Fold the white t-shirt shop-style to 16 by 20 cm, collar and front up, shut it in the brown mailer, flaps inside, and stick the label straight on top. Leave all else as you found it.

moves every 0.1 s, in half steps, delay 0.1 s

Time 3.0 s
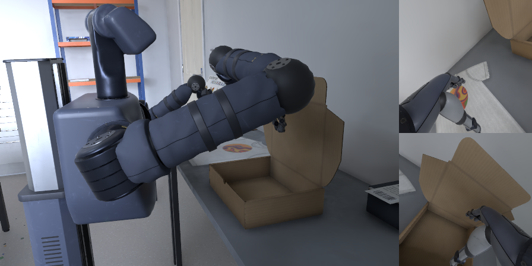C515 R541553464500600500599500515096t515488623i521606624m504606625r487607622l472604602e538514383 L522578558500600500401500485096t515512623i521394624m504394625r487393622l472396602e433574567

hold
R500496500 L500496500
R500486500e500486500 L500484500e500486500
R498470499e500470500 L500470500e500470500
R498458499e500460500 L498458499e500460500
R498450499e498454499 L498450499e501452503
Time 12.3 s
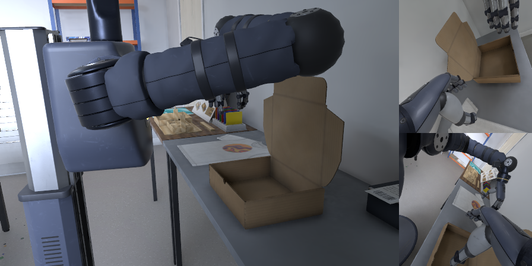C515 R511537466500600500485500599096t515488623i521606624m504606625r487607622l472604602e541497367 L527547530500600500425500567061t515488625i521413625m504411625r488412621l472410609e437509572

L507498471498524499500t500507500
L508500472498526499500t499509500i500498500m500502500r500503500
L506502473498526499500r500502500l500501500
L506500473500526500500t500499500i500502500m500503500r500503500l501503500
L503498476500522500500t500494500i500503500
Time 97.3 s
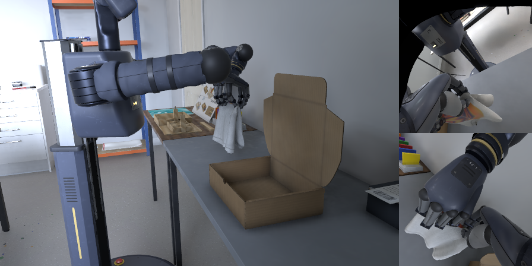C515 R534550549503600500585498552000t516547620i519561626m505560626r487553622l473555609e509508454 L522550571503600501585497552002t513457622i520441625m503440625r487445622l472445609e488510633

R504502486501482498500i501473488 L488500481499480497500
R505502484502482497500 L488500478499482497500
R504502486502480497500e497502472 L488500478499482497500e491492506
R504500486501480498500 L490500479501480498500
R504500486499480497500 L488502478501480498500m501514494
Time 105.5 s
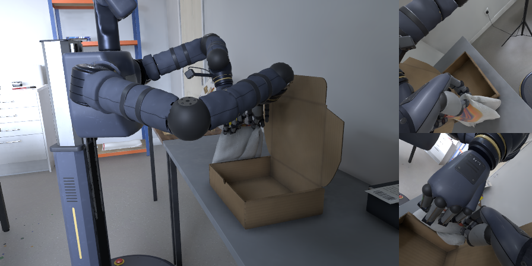C515 R544559492502597523471478593000t520551620i520564627m504548622r487550622l473552609e494534412 L520559487501597524471478593001t510457622i523444625m505440626r487446621l473447609e513493577

R506506475 L506506475503500499500
R506506475503500499500 L506506475
R509506475 L506506475502500501500e500500469
R509506475502500501500 L507506474
R506506475503500502500 L507506474503500499500
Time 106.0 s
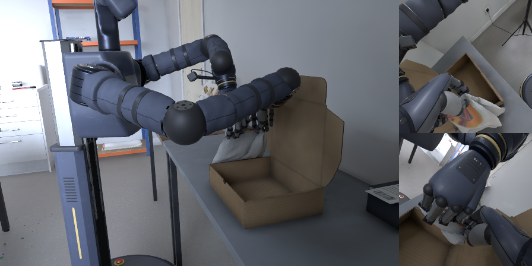C515 R546561485502597525471476593000t520551620i520564627m504548622r487550622l473552609e492535410 L522561480501597526471476593001t510458622i523444625m505440626r487446621l473447609e513494569

R506508475e494498491 L506508475
R508510477 L508508477
R507512478 L507510478
R507514478 L505514477
R507512478 L507514478
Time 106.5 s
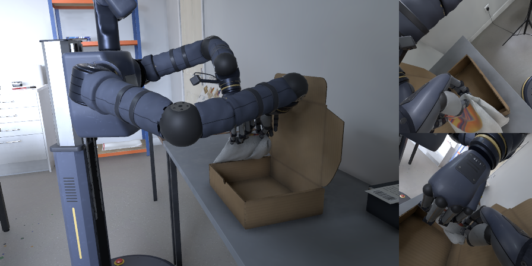C515 R548564479501596527471475592000t520551620i520564627m504548622r487550622l473552609e490536408 L524563474501596527471474592001t510458622i523444625m505440626r487446621l473447609e513497561

R507514478 L507514478
R507514478 L506514480e502522478
R506514480 L504514479e502526478
R506514480 L506512480e502526478
R506510483 L505510482e502524482
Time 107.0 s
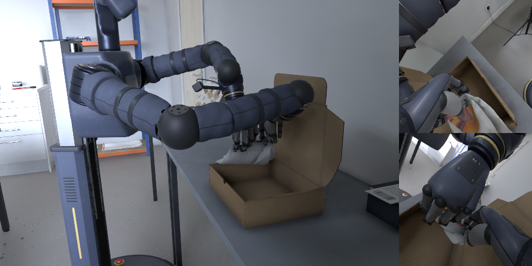C515 R550568473501596527471475592000t520551620i520564627m504548622r487550622l473552609e489537407 L526568468501596527471475592001t510458622i523444625m505440626r487447621l473447609e514503556

R506506487 L503508488e501520487
R502504494 L502504494e501512491
hold
hold
hold
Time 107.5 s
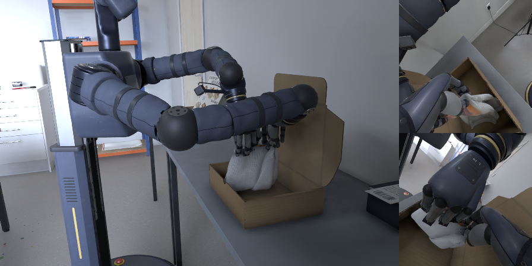C515 R551569470501596527471475592000t520551620i520564627m504548622r487550622l473552609e489537407 L527569465501596527471475592001t510458622i523444625m505440626r487447621l473447609e514505554

hold
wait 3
R502502497 L499502497
R503506492498500499500 L503506492e502520494
R504510490 L503510488e501526491
R504512486496500500500 L504510486498500499500e500522488
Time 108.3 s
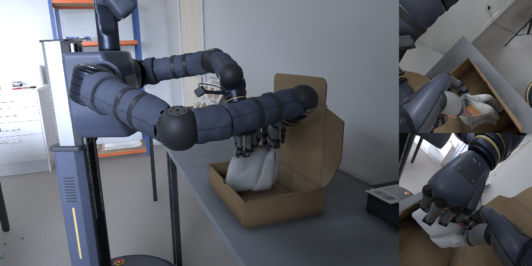C515 R551570469502597526471476593000t520551620i520564627m504548622r487550622l473552609e489537407 L527570464501596527471475592001t510458622i523444625m505440626r487447621l473447609e514509553

R505512484 L505510484e499522490
R505512484497500498500 L502512485498500499500e499526490
R504514486497500498500 L502512485498500499500e499526487
R504512486496500500500 L505512484497500498500e499522487
R504512486496500500500 L505512484e498516489
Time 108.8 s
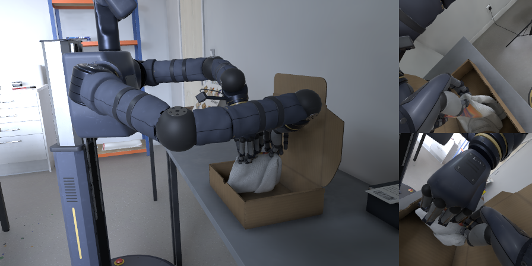C515 R552574464502597522471479593000t520551620i520564627m504548622r487550622l473552609e489538407 L529574459502597525471477593001t510458622i523444625m505440626r487447621l473447609e514515550

R506512487497500498500 L504512486e496514491
R504514486497500498500 L504512486498500499500e498516489
R504514486496500500500e497502501 L504512486497500498500e496520491
R504514486494500498500e500498500 L503514488497500498500e497524493
R504514490494500498500e499496497 L503516488496500500500e494524494
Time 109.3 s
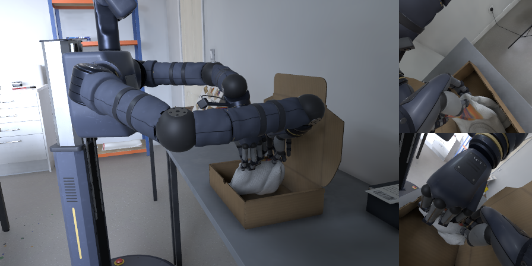C515 R554578460504598518470484594000t520551620i520564627m504548622r487550622l473552609e489538407 L530577455503597522471479593001t510458622i523444625m505440626r487447621l473447609e513521547

R504516490494502498500 L502516489496500500500e498520496
R504516490 L502516489497500498500
R502516489495500497500 L502516489497500498500
R502516489494500498500 L502518489497500498500
R504516490494500498500 L504516490496500500500
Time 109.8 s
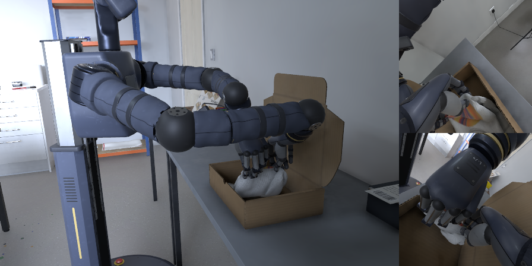C515 R555582457505599513471489595000t520551620i520564627m504548622r487550622l473552609e488538407 L531582452504598519471483594001t510457622i523444625m505440626r487447621l473447609e512525545

R504518490494500498500 L504516490496500500500m500516493
R504516490494502498500 L502516489497500498500
R504516490495502497500 L502516489495500497500
R502516489495500497500 L502516489i496523489
R502516489494500498500 L502516489496500500500
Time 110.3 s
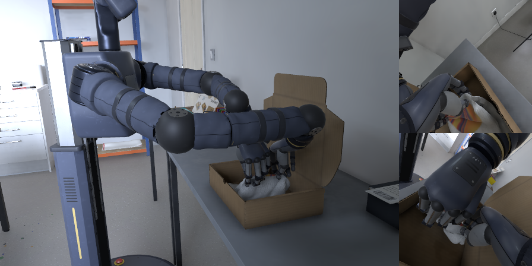C515 R556587454507599508471494596000t520551620i520564627m504548622r487550622l473552609e488539407 L532587449505599515470487595001t510457622i523444625m504440626r487447621l473447609e511529544

R504516490496500500500 L502516489494502498500
R505518492496500500500 L503518492i497524488e495522497
R503518492494500498500 L503518492497500498500e493530500
R503518492495500497500 L501518491495500497500
R503518492495502497500 L503518492494500498500
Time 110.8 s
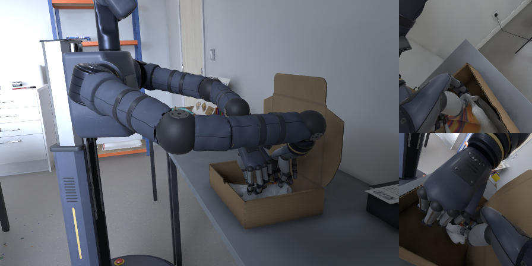C515 R557592451508600504471499596000t520551620i520564627m504548622r487550622l473552609e488540407 L533592446506599510471492595001t510458622i522444625m504440626r487447621l473447609e510535543

R503518492494502498500 L503518492494500498500
R503518492494500498500 L503518492494500498500
R503518492 L502518494
R503518492496500500500 L500518493497500498500
R503516492494502498500 L501518491495500497500
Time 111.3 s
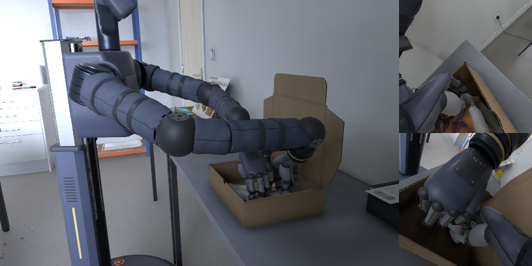C515 R557597449509600499472504596000t520551620i520564627m504548622r487550622l473552609e488541408 L533597444507600506471496596001t510457622i522444625m504440626r487447621l473447609e509539542

R502514494495502497500 L503514492494500498500
R500512496497500498500 L500510496
L499506497498500499500
R501504498
L500500500
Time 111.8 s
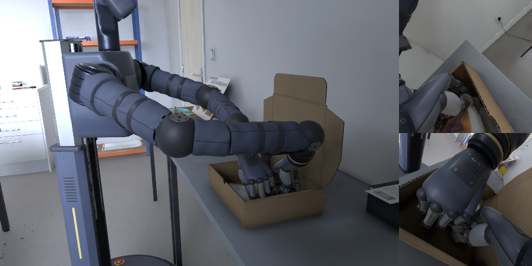C515 R558599448510599496472507596000t520551620i520564627m504548622r487550622l473552609e488541408 L534600443508600503472500596001t510457622i522444625m504440626r487447621l473447609e508541542

hold
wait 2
R501498503t500524485i500472489m501498499 L501494503502500501500t510467482i498520491m501514494r501505498
R500492504502500501500t499518490i500476491m501500500 L498488506t509474488i498517493m501512495r501504499
R497484508t498514493i502478492m501500500 L497482508503500502500t508478490i498514494m501511495r501503499
R496480510502500501500t497511495i502480494m500501501 L496480510506500502500t508480492i498513495m500510496
